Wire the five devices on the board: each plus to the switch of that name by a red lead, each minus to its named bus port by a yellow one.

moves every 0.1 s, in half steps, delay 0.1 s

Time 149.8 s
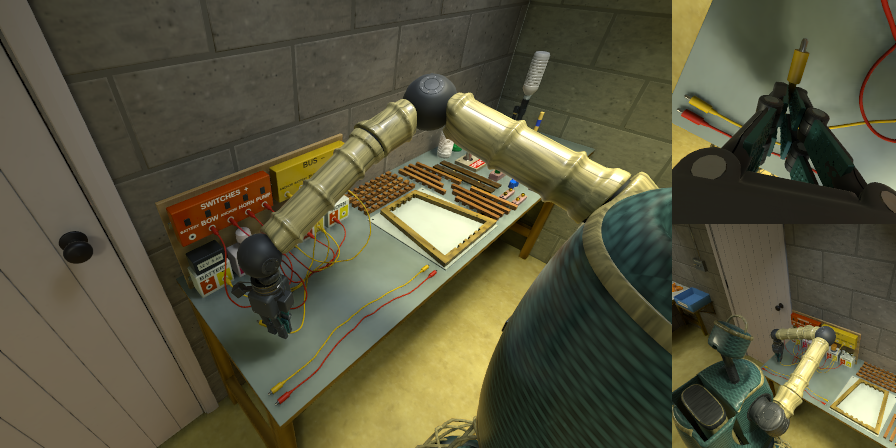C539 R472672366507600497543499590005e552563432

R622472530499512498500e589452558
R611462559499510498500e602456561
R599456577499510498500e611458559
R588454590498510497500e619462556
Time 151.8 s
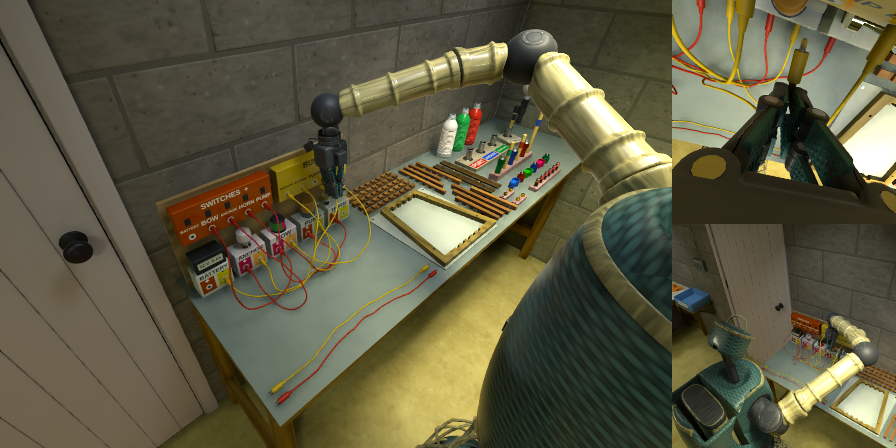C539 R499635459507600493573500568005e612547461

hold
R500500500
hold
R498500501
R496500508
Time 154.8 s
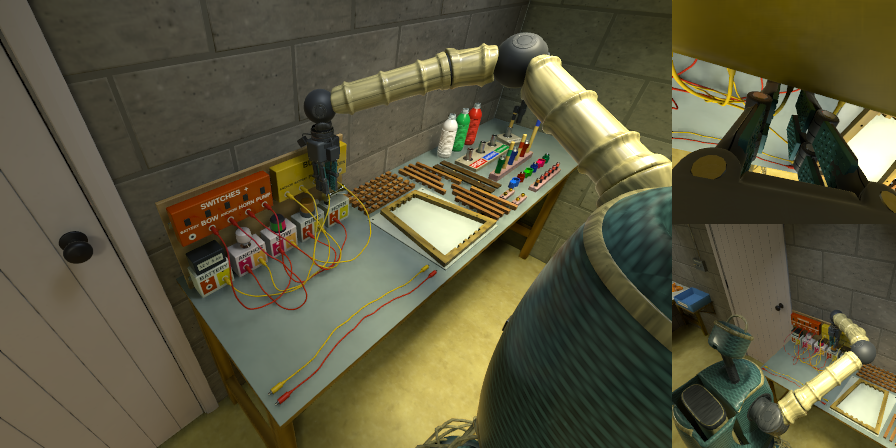C539 R495635465506600494574500567020e607548461

R538468457501514502500e543472499
R558486440501530502500e560470502
R579522438500546500500e571476504
R593554445501558502500e579482506
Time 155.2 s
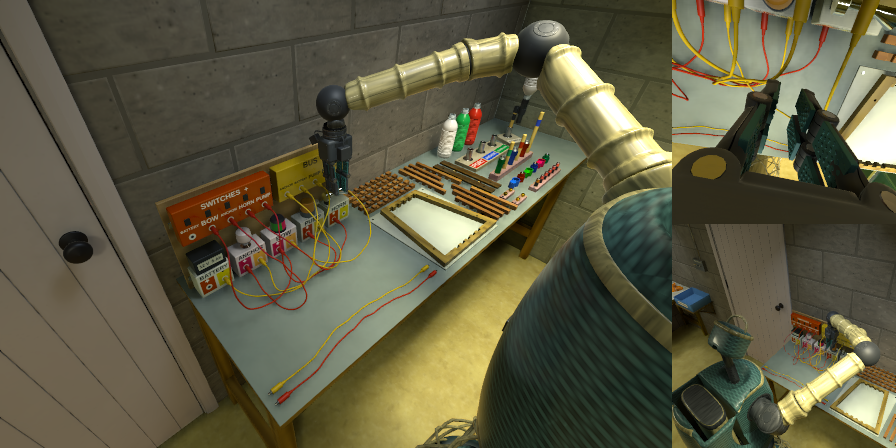C539 R504630455504600494584500555020e616542460

R605574455501562502500e583494508
R608574462500562500500e581492505
R609572464502562499500e574494502
R608570460502562499500e572494499
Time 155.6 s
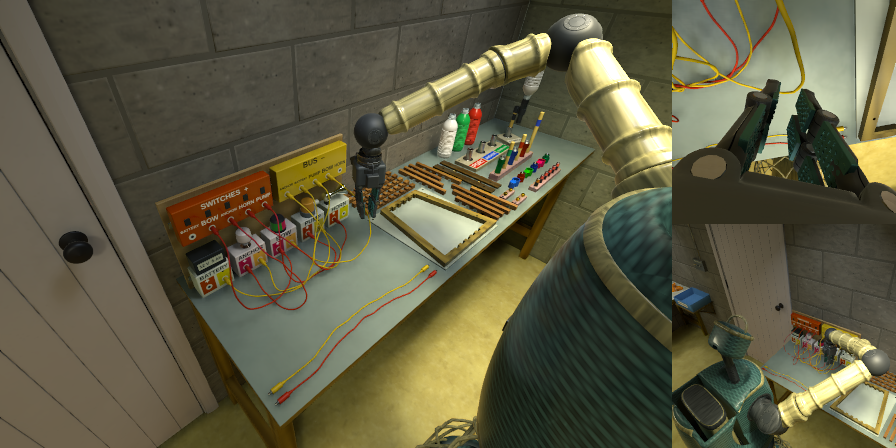C539 R527646446500600494599501512020e633539462

R606564446502562499500e563492496
R603558434502562499500e551488494
R595554423503564498500e533484492
R587552418502564496500e517488493
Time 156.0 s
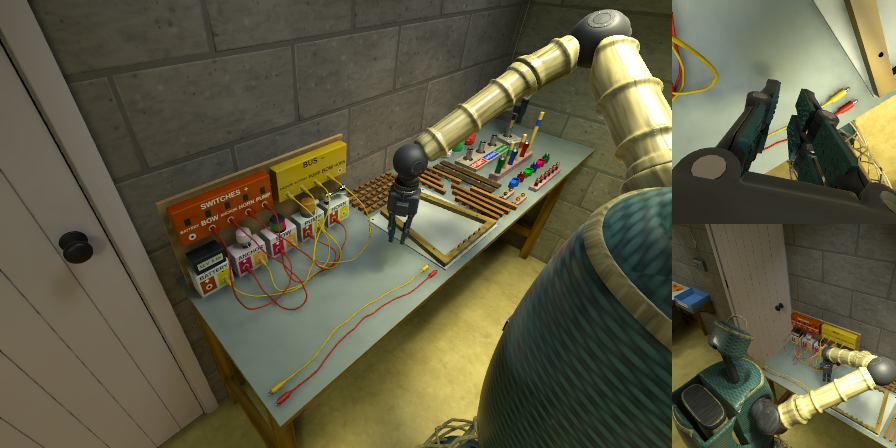C539 R549660434498600497594501466020e647537461

R568558434501558497500e497500499
R547564455501552497500e481514508
R526558477501538497500e476522511
R510542493499524498500e481522511
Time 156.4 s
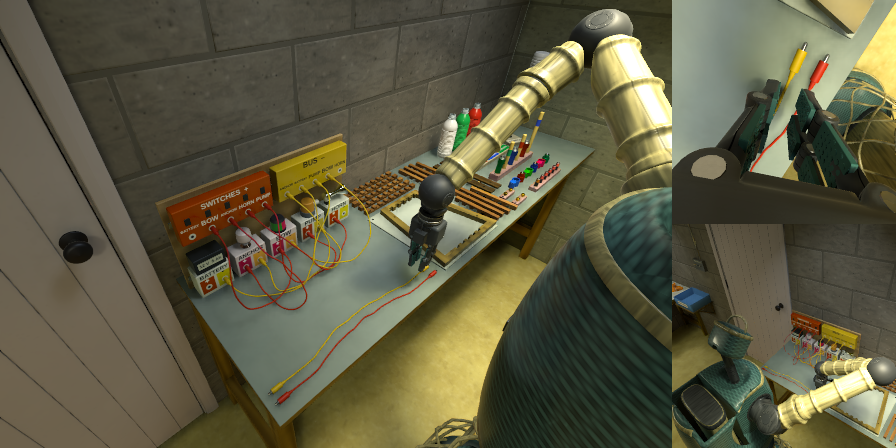C539 R563673422498600499573500431020e647537461

R502522499500512500500e487514506
hold
hold
hold
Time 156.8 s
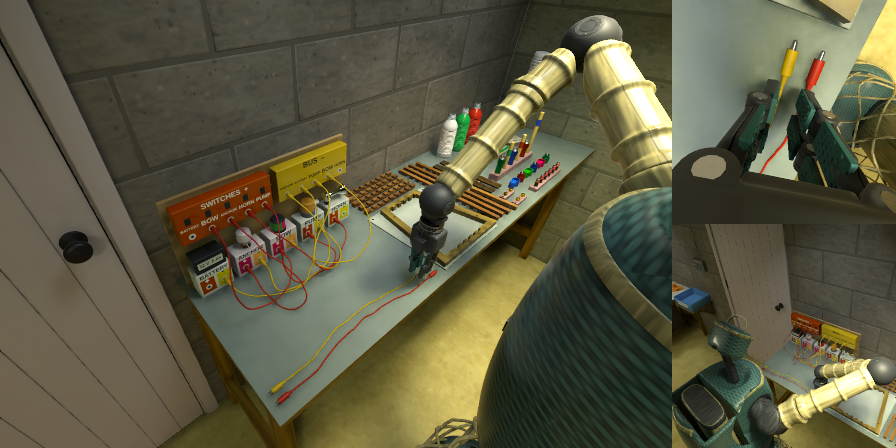C539 R563677422498600499567500426020e645540462

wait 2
R494510502
R489522505
R493528505
R498528501
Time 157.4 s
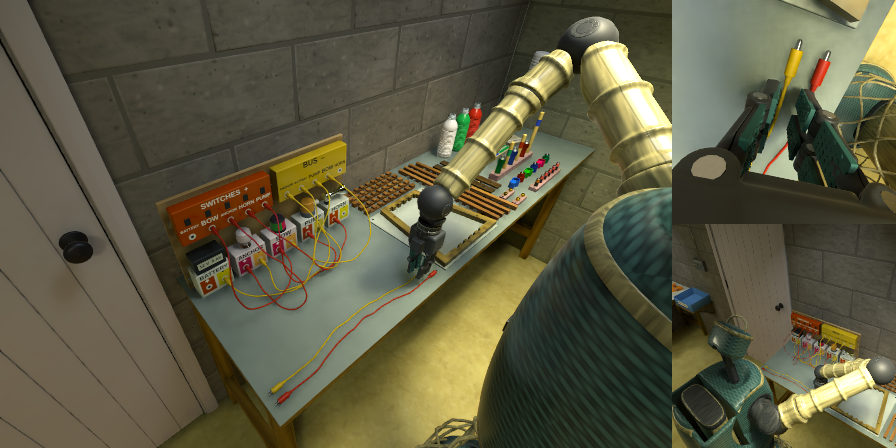C539 R562679422498600499567500426020e643541463

R502522499
R500516500
R500508500
hold
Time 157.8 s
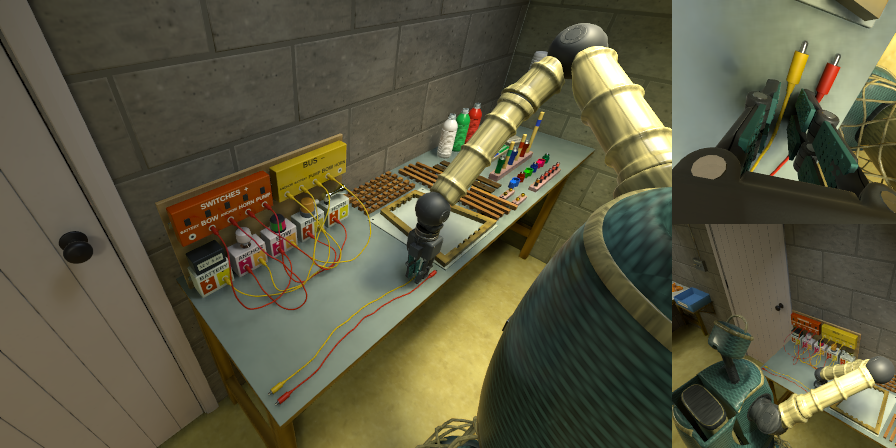C539 R562684423498600499567500426020e640544464

R500502500499500498480
R499502498e499506503
R500502500500500500500
hold
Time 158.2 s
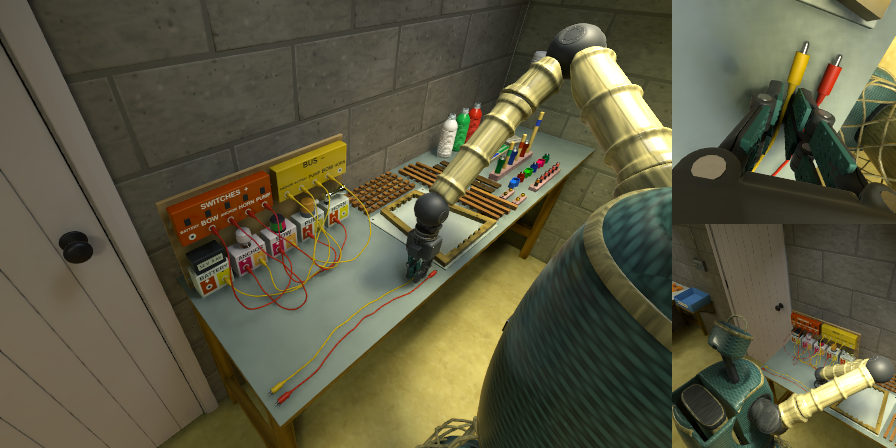C539 R562685423499600499567500426006e639545464

hold
hold
hold
hold
R498480504500498500500
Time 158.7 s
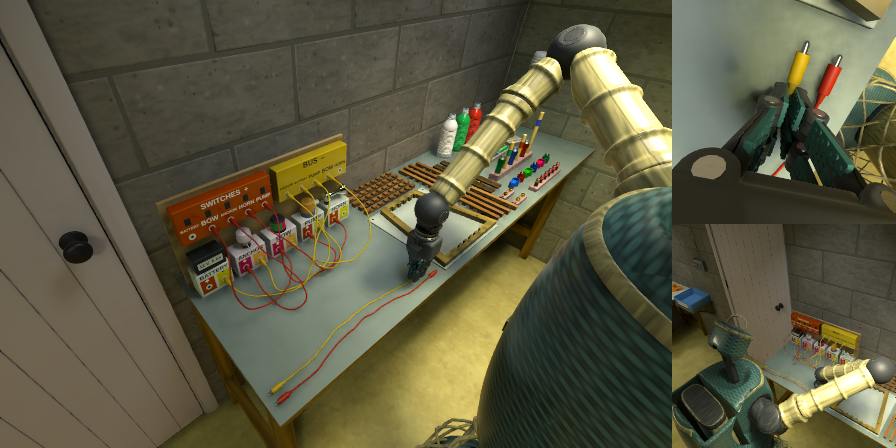C539 R562685423499600499567500426005e640545464

R492462513500490500500
R479456536500472500500e520478491
R465464563500452500500e518492495
R457474583500438500500e510504500
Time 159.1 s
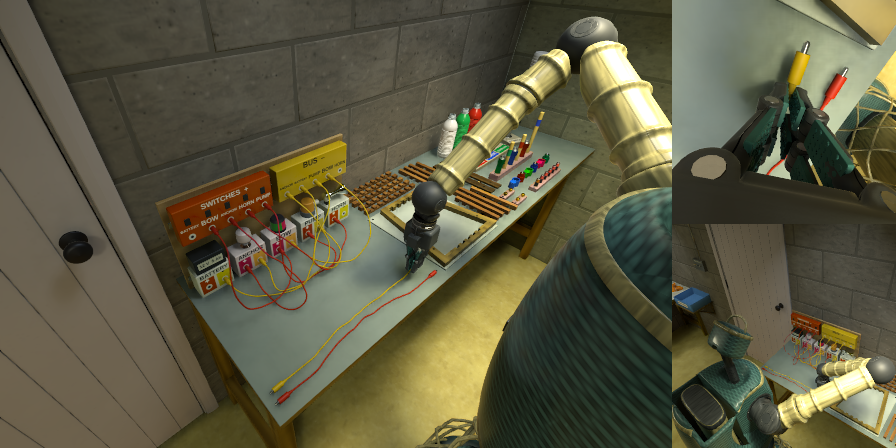C539 R559677428499600499577500437005e643541463

R452480589500432500500e502514506
R450482593500428500500e497520509
R449484596500426500500e495526511
R449486598501426502500e491530511
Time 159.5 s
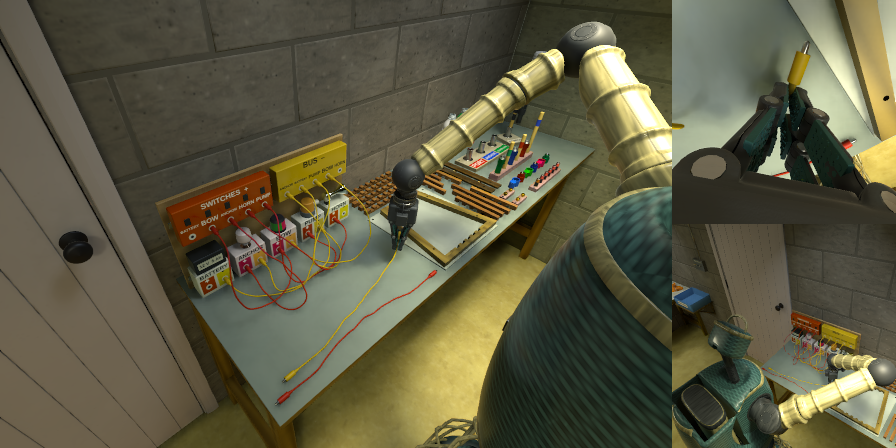C539 R548673448500600498599499483005e644543464

R448486597501426502500e484530511
R443494593503426501500e469532512
R436502587503426501500e457540512
R433520568501436502500e447544512
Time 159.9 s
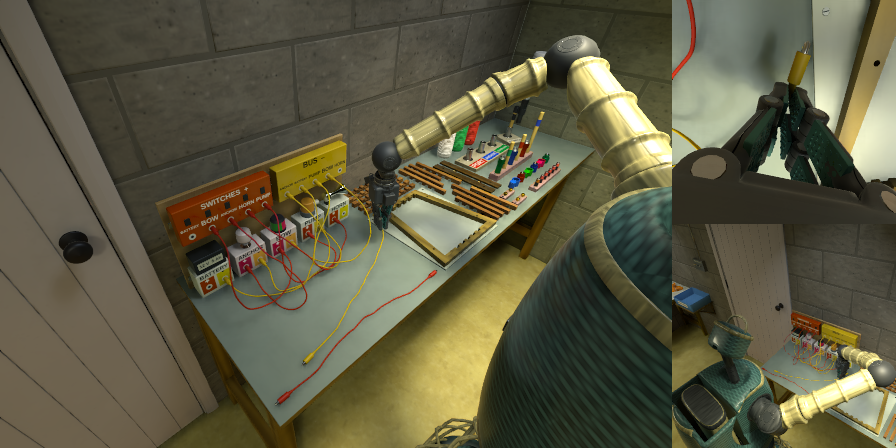C539 R536671468501600498593500537005e640551467

R434534545501450502500e441544509
R448536524503466501500e446536506
R462528509503480501500
R480516499501490502500
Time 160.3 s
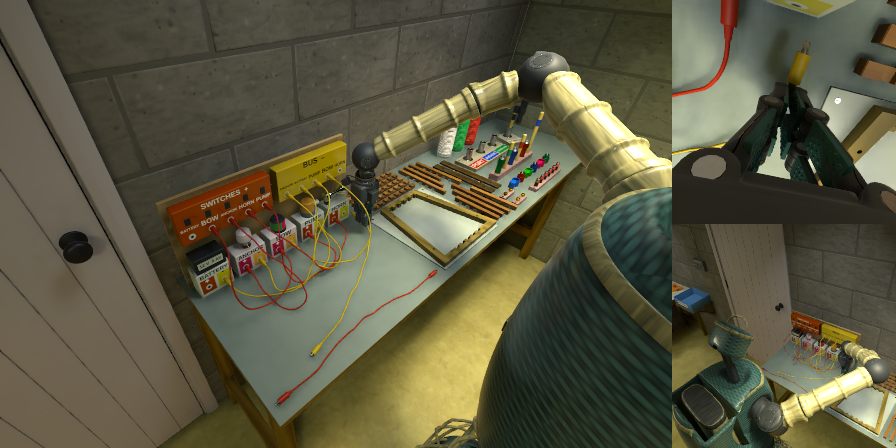C539 R524677477502600498576500565005e628560469

R493506497501496502500
hold
R499500498
R497500499
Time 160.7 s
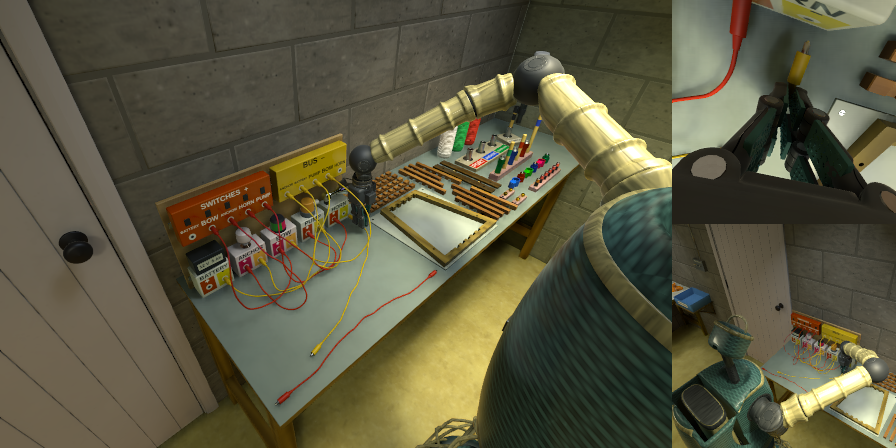C539 R522678477501600499574500567005e626561469

R489498502
R483498507
R484498511
R486500512
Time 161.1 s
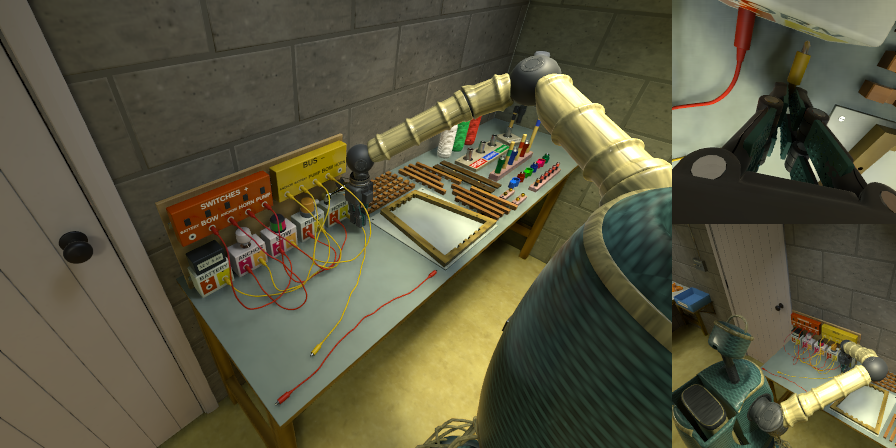C539 R520678478501600499574500567005e624562468

R489500512
R489500512
R485500517
R483500521e488510501
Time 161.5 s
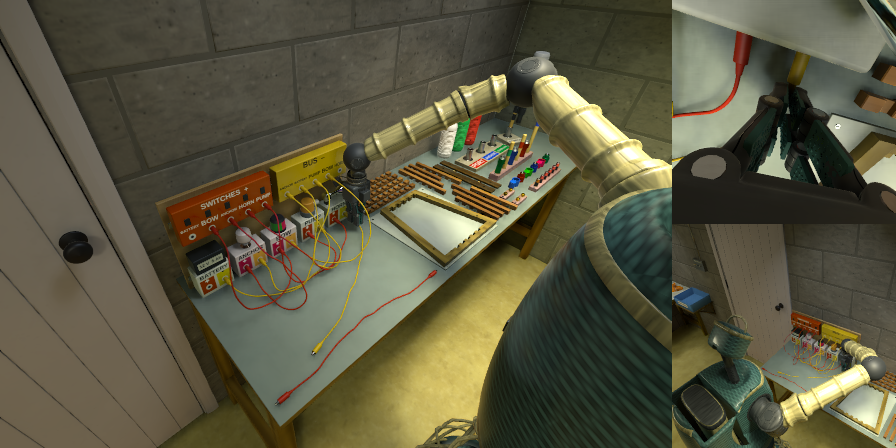C539 R518678480501600498574500567005e622563468

R482500517e491510501
hold
hold
hold
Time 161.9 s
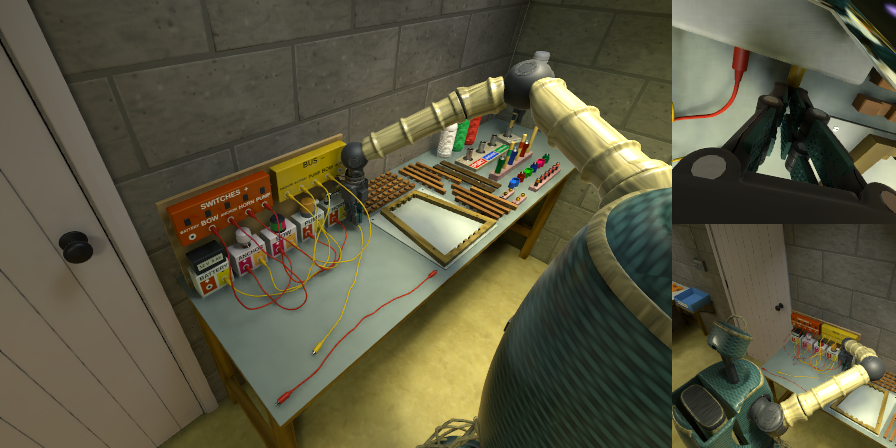C539 R517678481503600497574500567006e620564468

R493500505
R501500497
R502500496
hold
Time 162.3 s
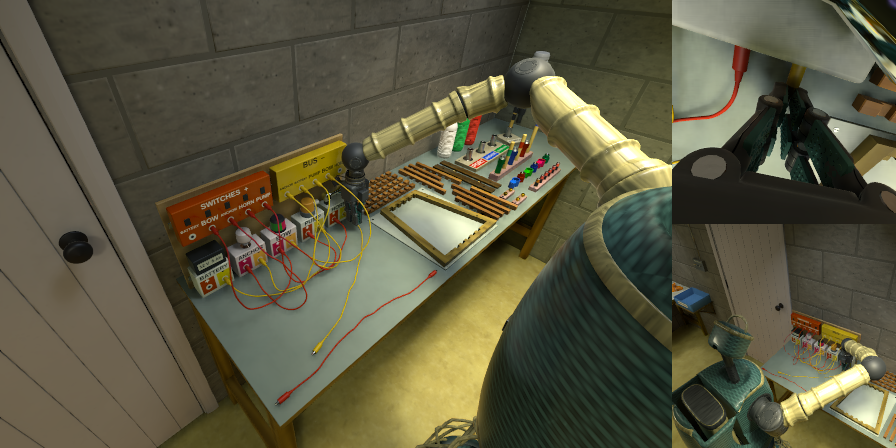C539 R517678481501600499574500567006e621563468

R502498499
hold
R501498497500500500514
hold
hold
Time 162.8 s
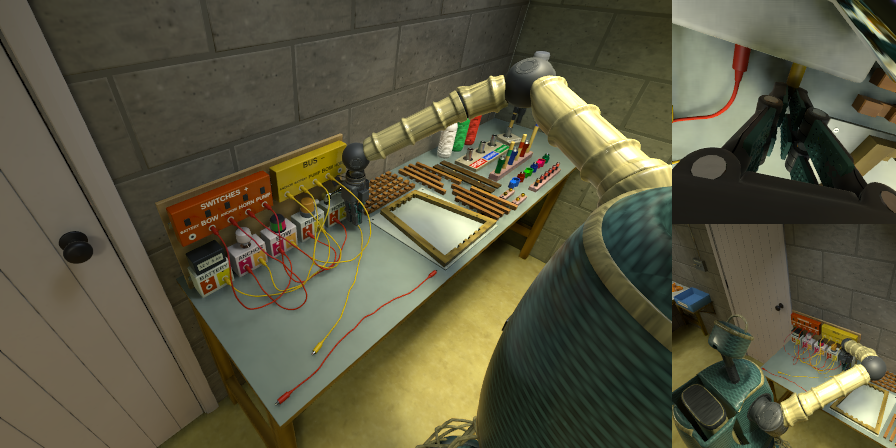C539 R517678481501600499574500567009e621563468

hold
R502496499
R510482490
R520462479e528476498
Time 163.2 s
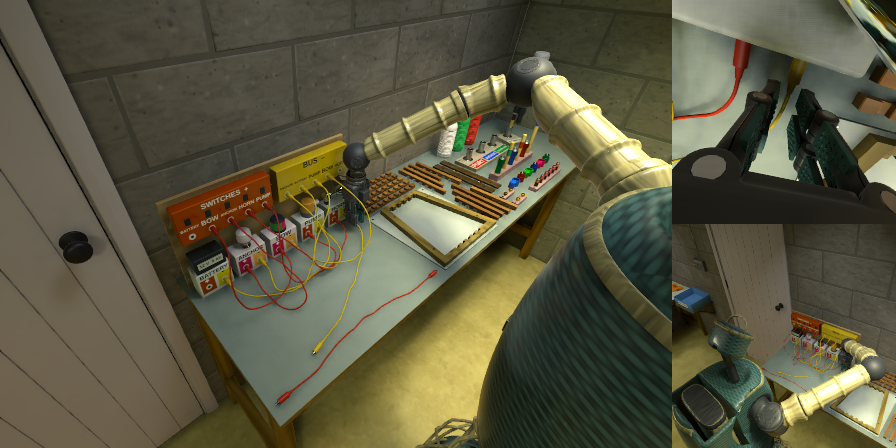C539 R518678480501600499574500567020e622563468

R529438465e543460495
R538422452500498500500e554446490
R552420435499488498500e567446488
R566428420499474498500e576452487
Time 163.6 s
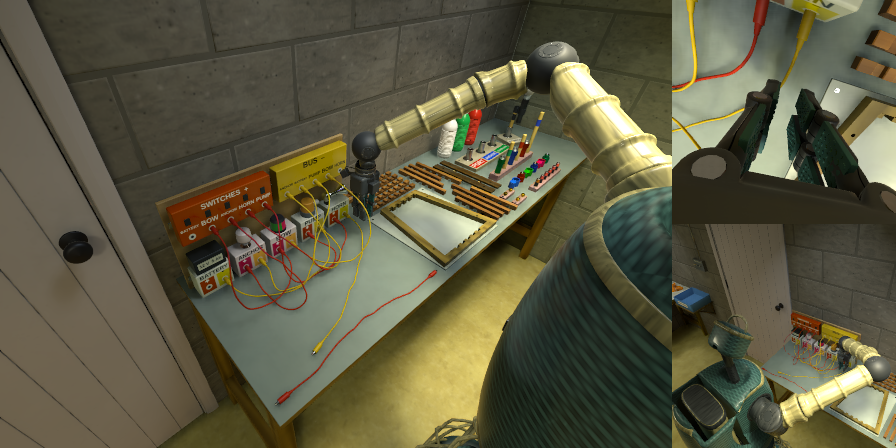C539 R525664472501600499573500568020e630554467

R570444404498458497500e570462488
R555464389498444497500e546472490
R515488381498440497500e495484493
R474508377497438495500e440496498
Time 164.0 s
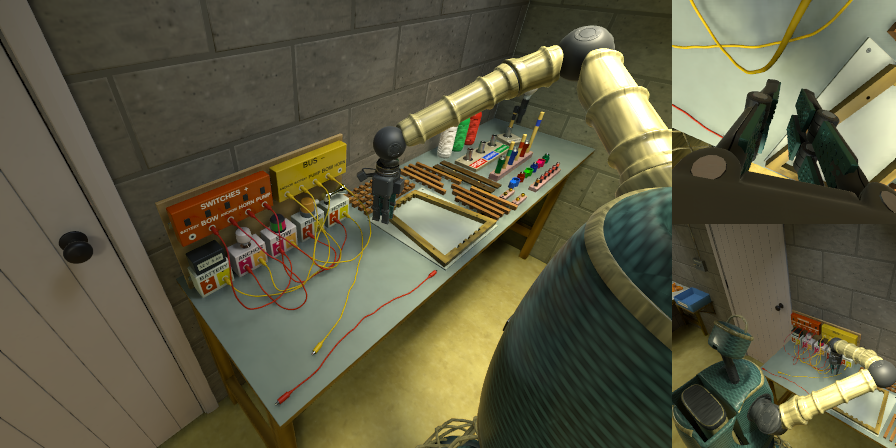C539 R538654451502600500546499589020e644545465

R442522380497440495500e401502498
R426528386498444497500e382508494
R424528390499446498500e374512487
R424530390499448498500e374516482
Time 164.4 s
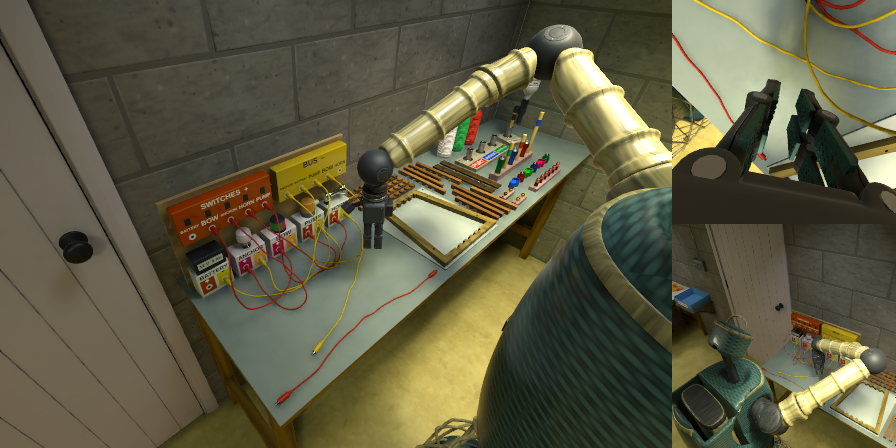C539 R526658426505600501505499600020e626545463

R424530390499448498500e375520477
R422530391499446498500e375524470
R422530391499446498500e377524463
R424526390500448500500e379526455
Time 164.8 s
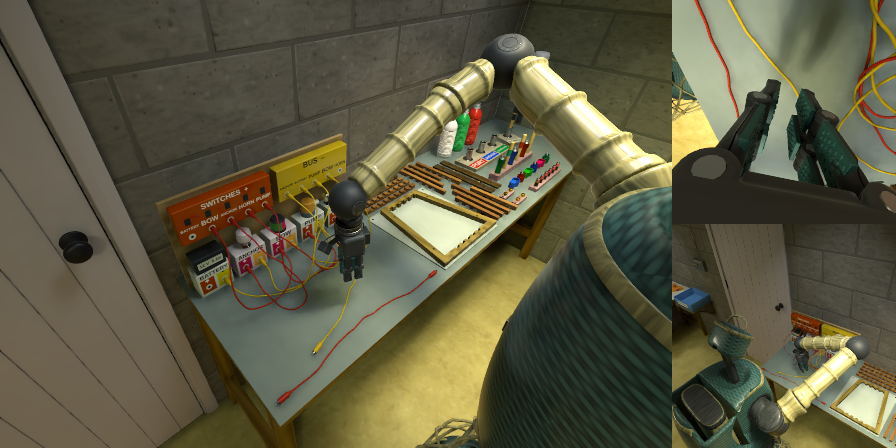C539 R510665402507600503465500594020e598549458

R431520385500446500500e384524448
R440514388500444500500e394522444
R464522408500446500500e422522457
R486532437500454500500e445526470
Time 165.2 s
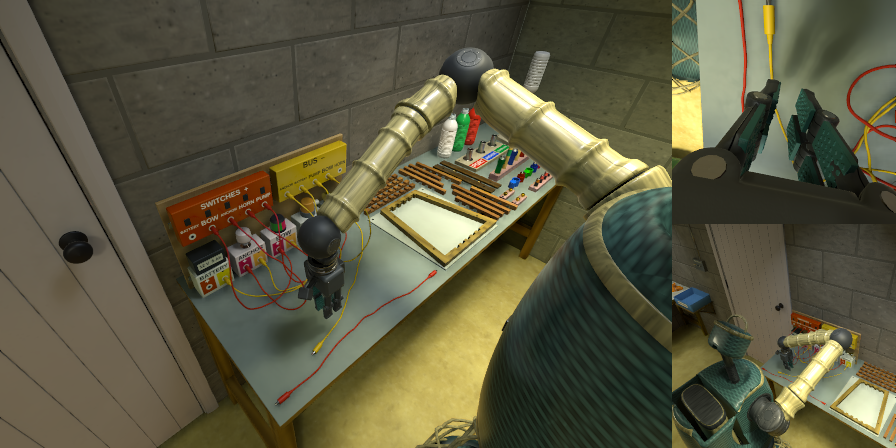C539 R496669378506600506431500572020e573553447

R496538466500466500500e469524487
R498536487500480500500e482522495
R498522497500490500500
hold
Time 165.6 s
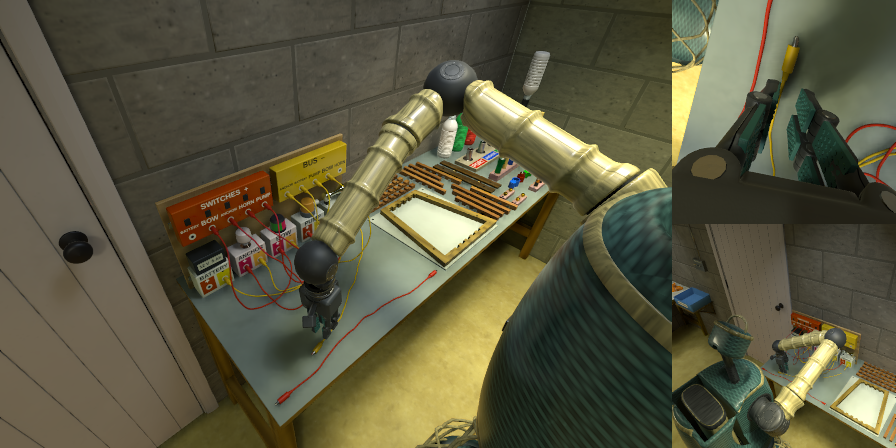C539 R495677372505600508417500555020e564559442

R500500500
hold
R503502501
R506510498
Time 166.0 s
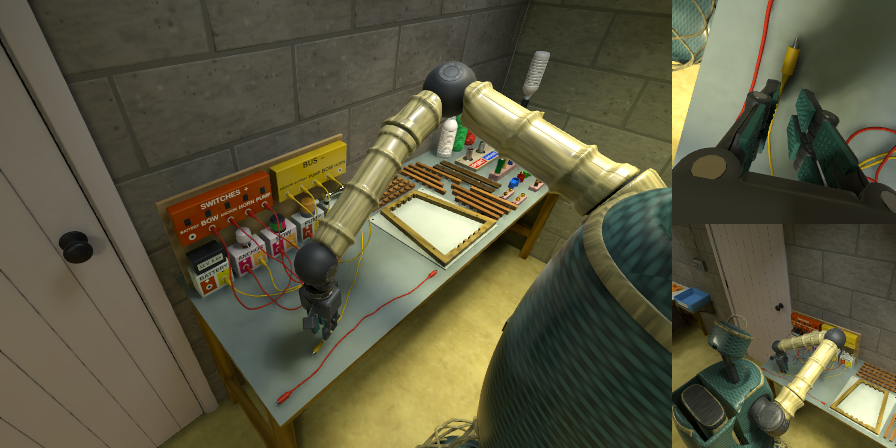C539 R495677372505600508416500555020e564559442

R509520496
R507526495
R502528499
R500524500e495522503
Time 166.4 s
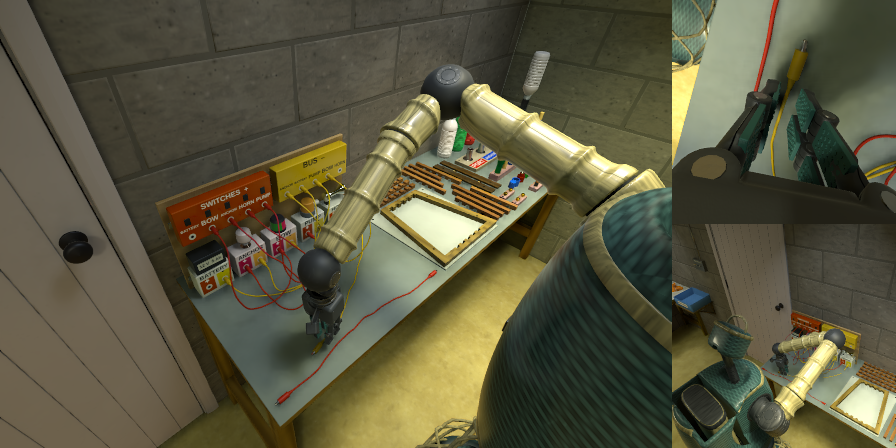C539 R496681371505600508416500555020e563561442

R500516500e499516506
R500508500
hold
R500504500500500500500
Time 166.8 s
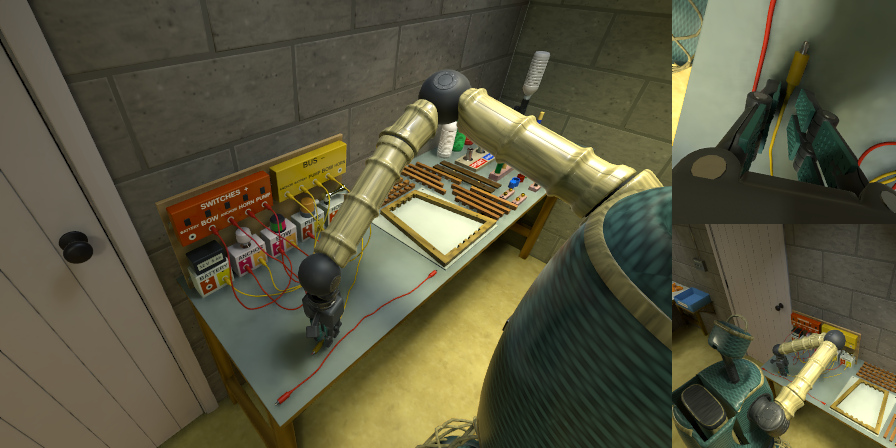C539 R496684371505600507416500555020e562563442

R500504500500500500480
hold
hold
hold
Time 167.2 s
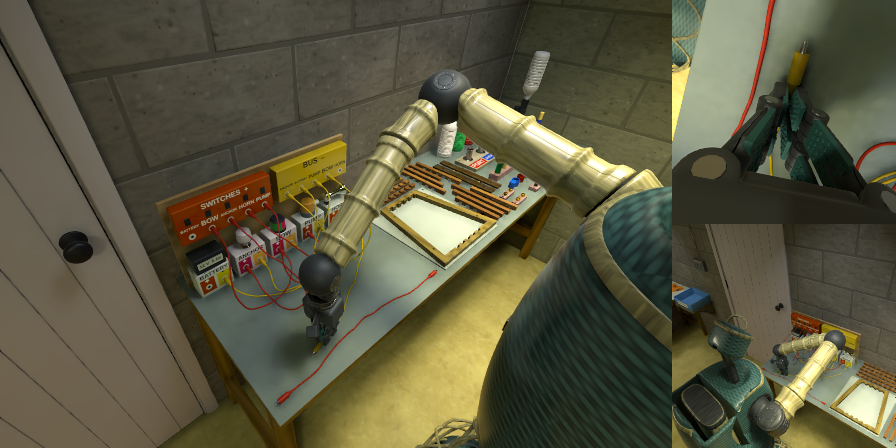C539 R496684371504600507416500555005e563564442

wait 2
R504482502
R504458509500502500500
R499440530500514500500e535464515
R496436554500526500500e547468523
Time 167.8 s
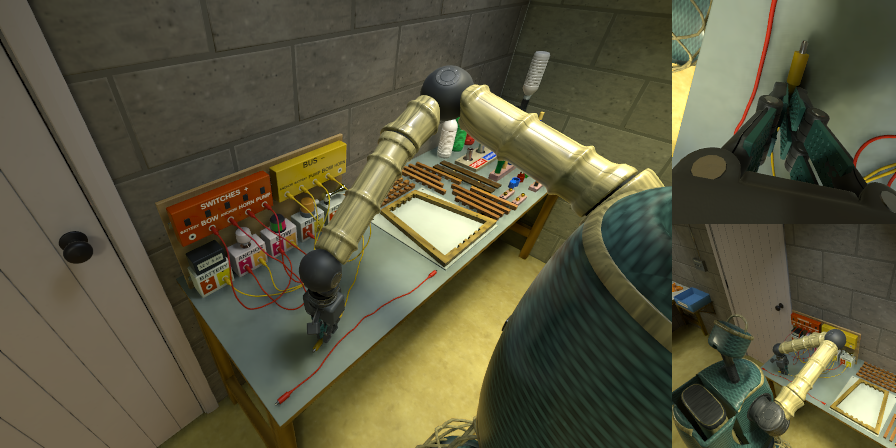C539 R497680372504600507417500555005e564560443

R506440583500540500500e567468534
R522444606500552500500e587466542
R534450613499558498500e594466542
R538450612499558498500e597468538
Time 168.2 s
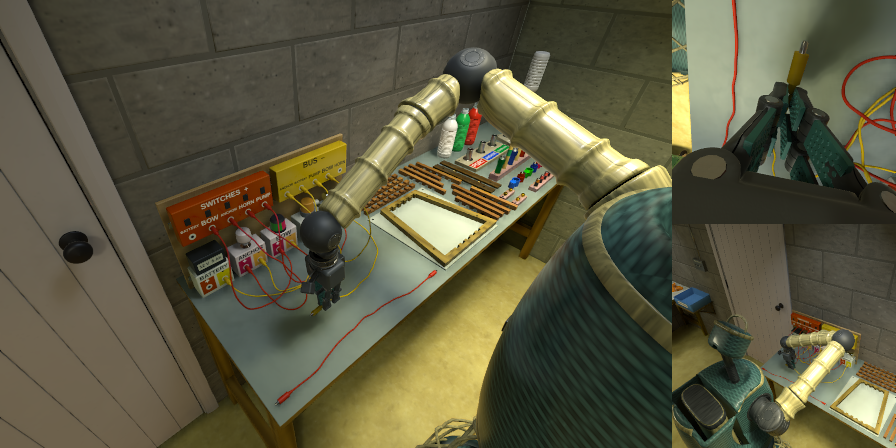C539 R498667389506600506436499577005e579553450

R538450612502558499500e595470532
R539450614502558499500e594472527
R539452614502558499500e591474523
R538450612502558499500e587476518
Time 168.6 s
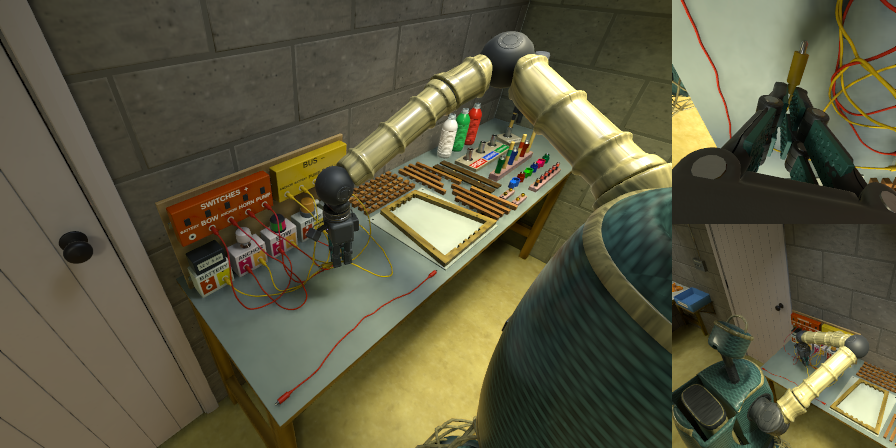C539 R506656413508600502474500597005e600547458

R538450612502556499500e584478513
R538450612500556500500e579480509
R537452613500556500500e572482506
R535454614502558499500e564486505
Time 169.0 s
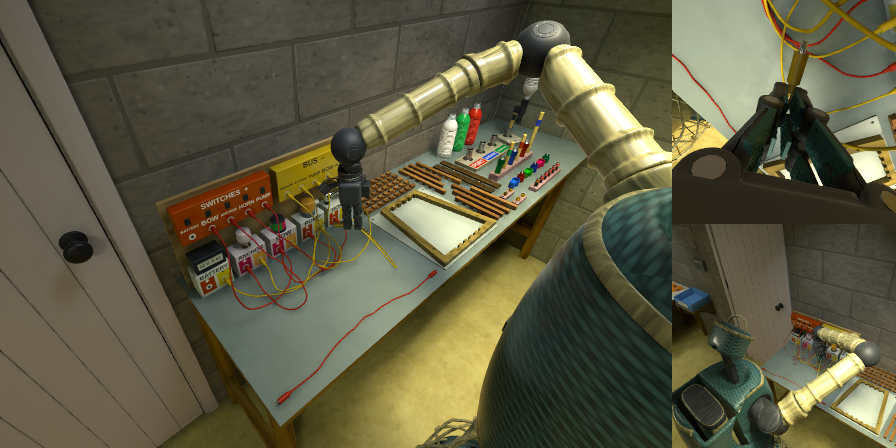C539 R515645438508600498517500598005e619542461

R527458617502558499500e548492503
R516466618502556499500e530496501
R503482607502548499500e508502502
R492492591502538499500e492508503
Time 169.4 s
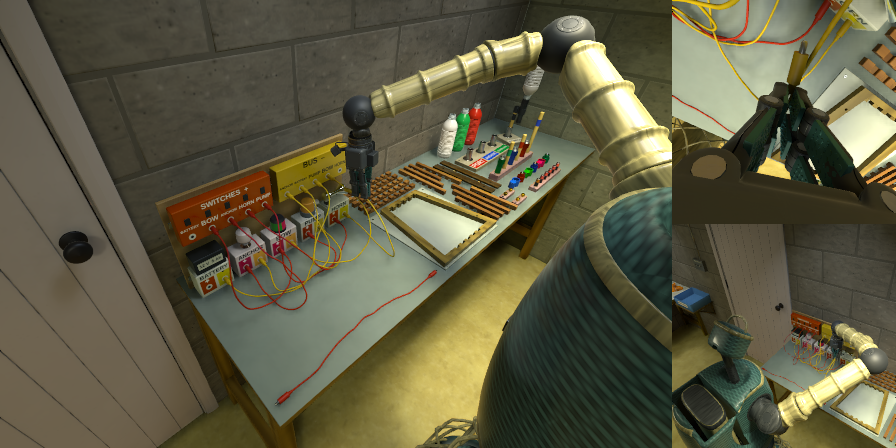C539 R521636463507600495557501582005e630540462

R488498567502526499500
R488502542502516499500
R491502518
R496500505501502502500
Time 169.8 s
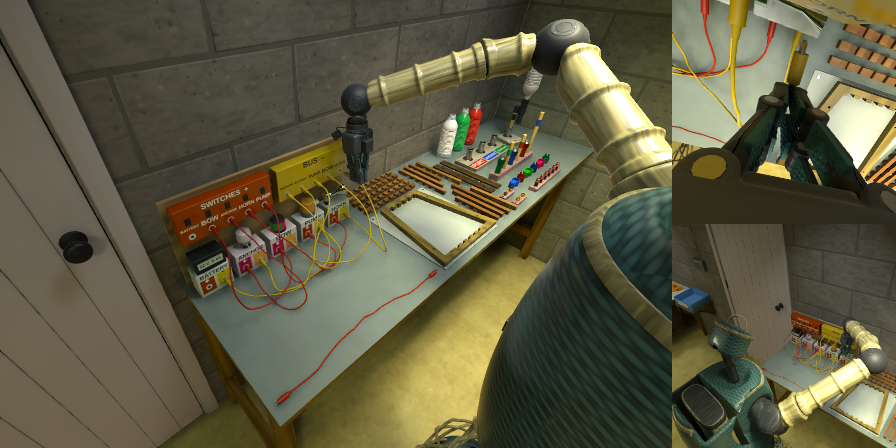C539 R519636479506600493574500568005e628542462

hold
R499498498
hold
hold
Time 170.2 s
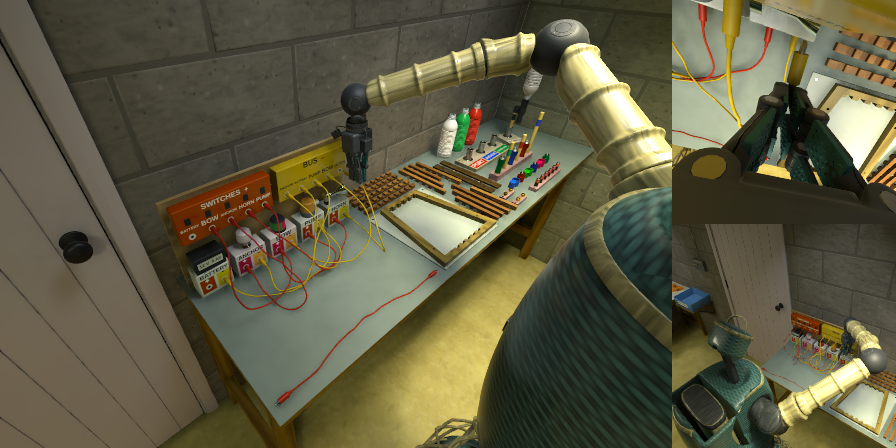C539 R518636480505600493574500567005e628542462

R498500497
hold
hold
R500498500
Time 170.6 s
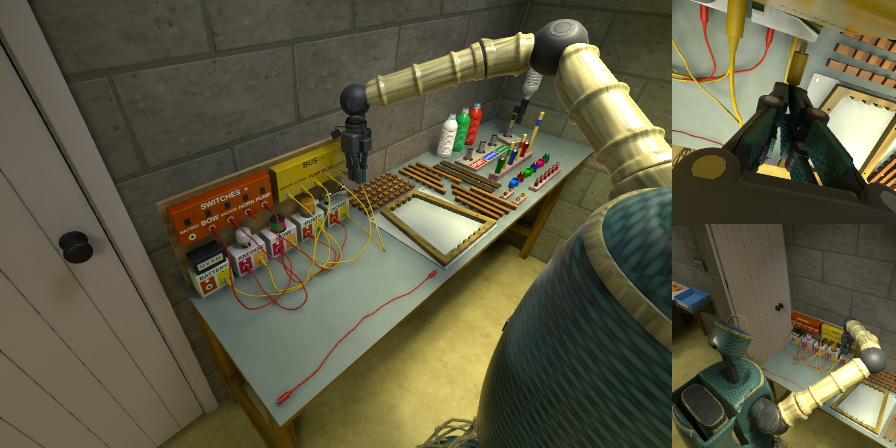C539 R518636479505600494574500567005e627542462

hold
hold
hold
R493500505
R486498512
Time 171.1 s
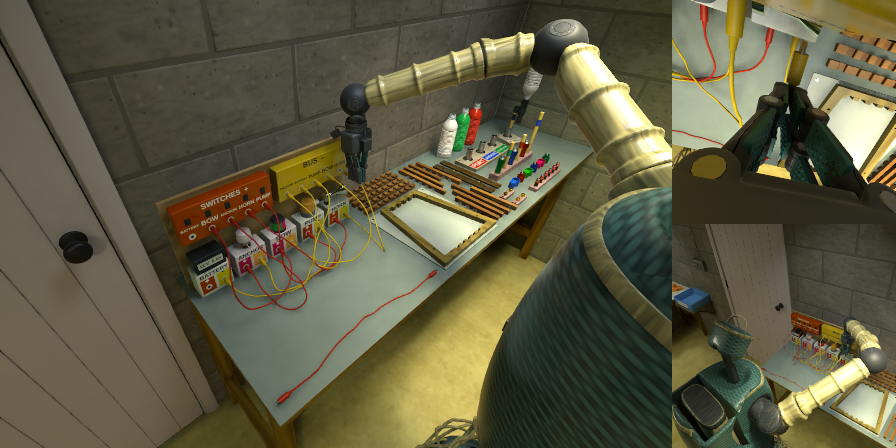C539 R518636480505600494574500567005e627542462

R486498515
R486500512
R488500511e487510502
R487498514e487510502
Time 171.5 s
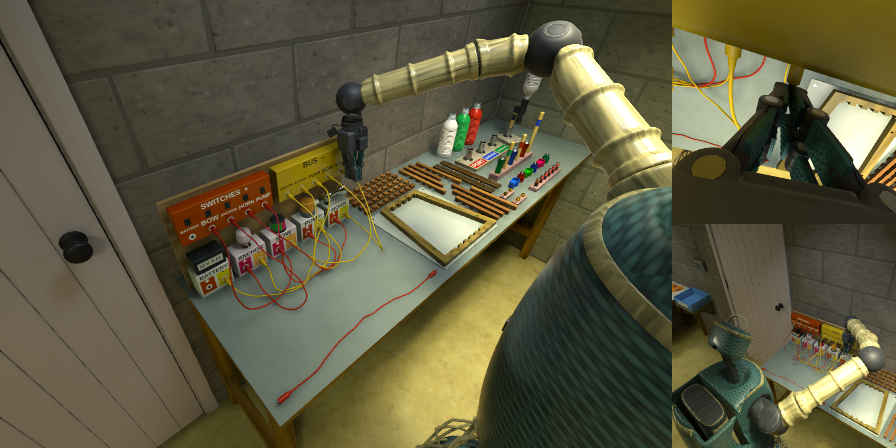C539 R515635482506600493574500567005e624543462

R482500517e484508501
R479500519e483504500
R484500516e488504501
hold
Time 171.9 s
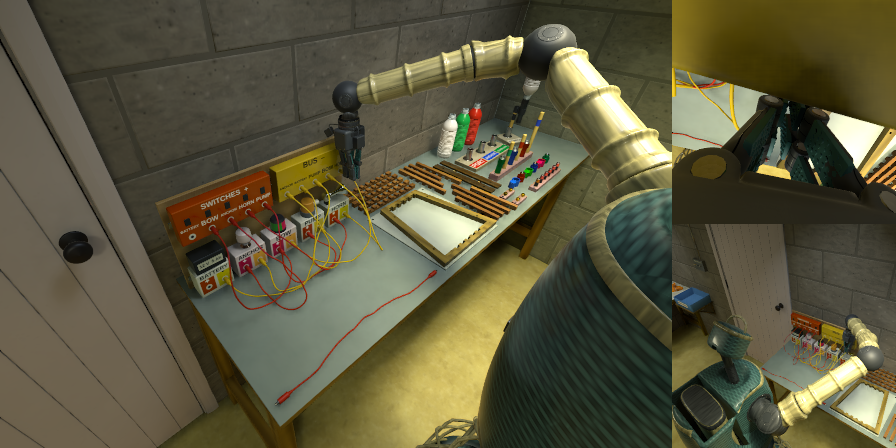C539 R514635483507599492574500567005e621545462

R487500516505500504500
hold
R487500514
R495500506
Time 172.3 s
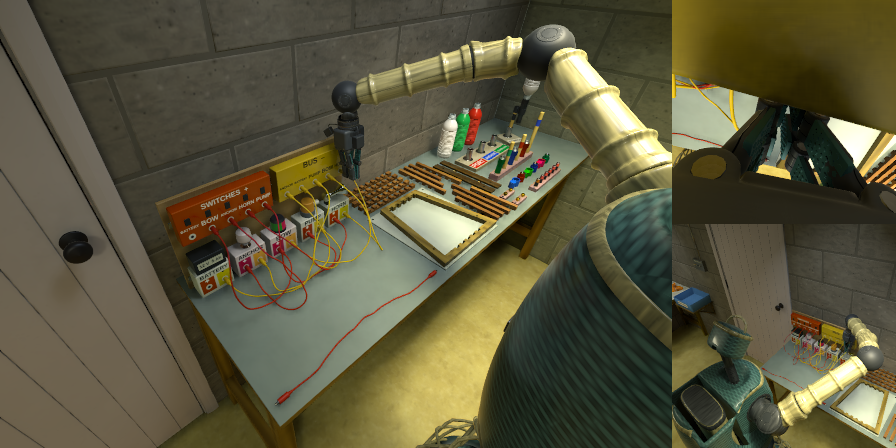C539 R513635484508599492574500567006e621545463

R501500497
hold
R501498497
R501498497
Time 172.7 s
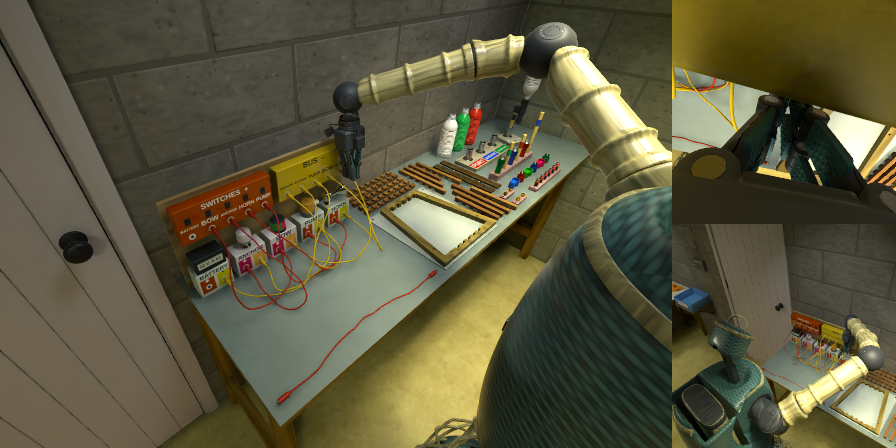C539 R513635484506600494574500567006e622544462

hold
R502498499500500500514
hold
hold
hold
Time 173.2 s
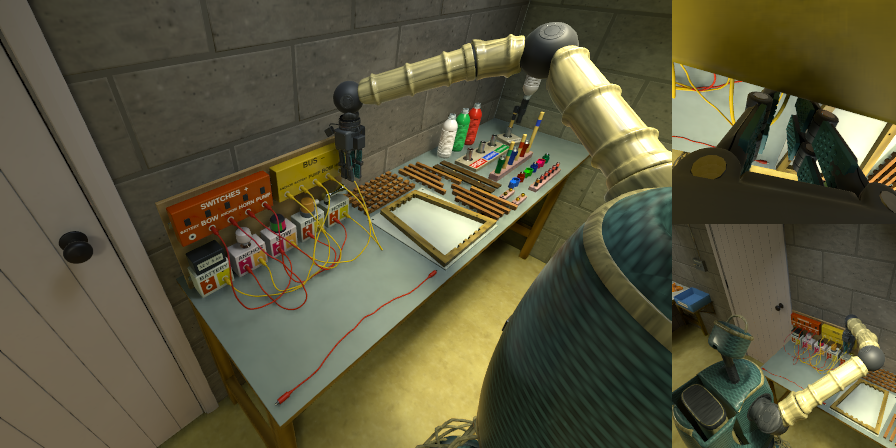C539 R514635483506600494574500567020e623543462

R501498497
R508482490
R517464479500498500500
R537466458500492500500e547480497
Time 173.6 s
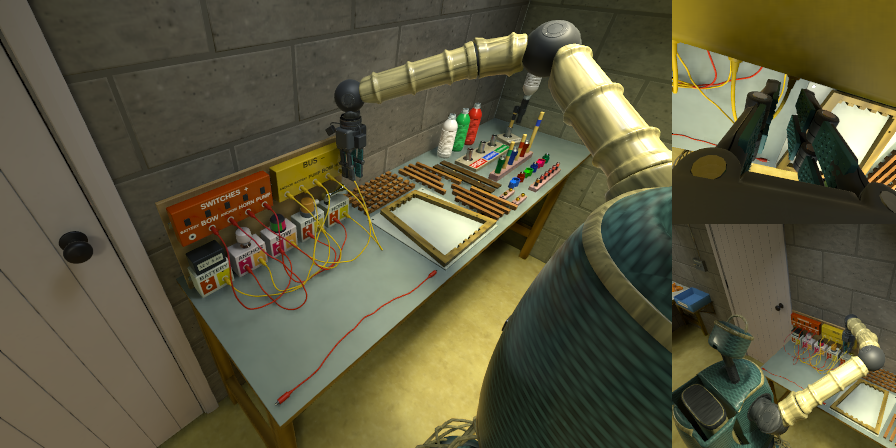C539 R515633482506600494574500567020e624542462

R548484435500482500500e557482497
R531514411500472500500e535488498
R502536390501466502500e499496498
R474548382500464500500e467504498
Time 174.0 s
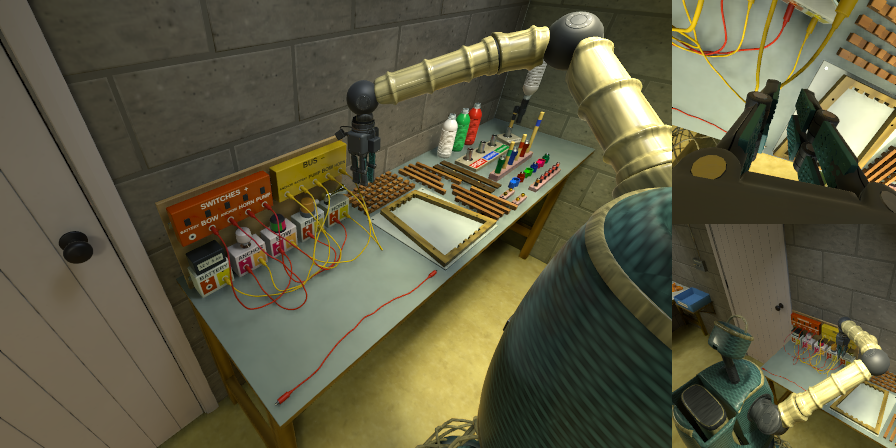C539 R522632467506600495563500578020e633538461

R457544384500464500500e442506496
R448542385498466501500e427506492
R445542385498466501500e420508490
R445542385499466503500e416512487
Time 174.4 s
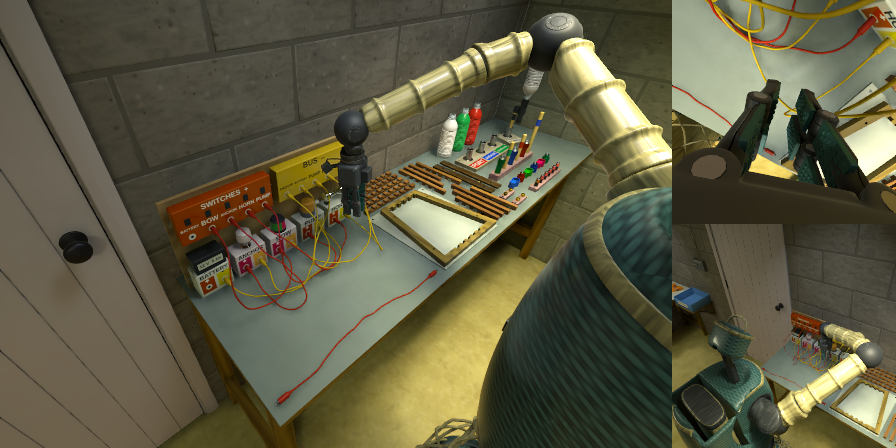C539 R513642442506600498540500591020e622539460

R443540386499466503500e411514484
R446540387499466503500e408516479
R443540386499466503500e405520475
R443540386499466503500e402522470
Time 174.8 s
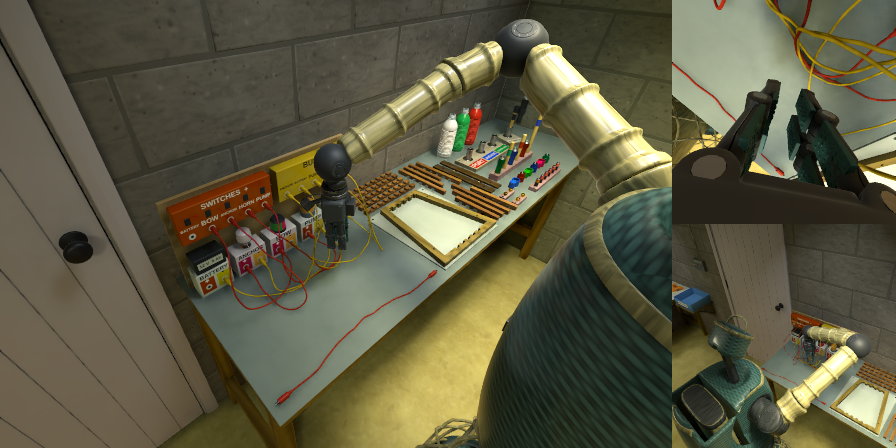C539 R502651417506600500516500599020e602541456

R445542385499466503500e401526466
R445540385499466503500e402528460
R446540387498466501500e404530456
R445540388498466501500e404532452
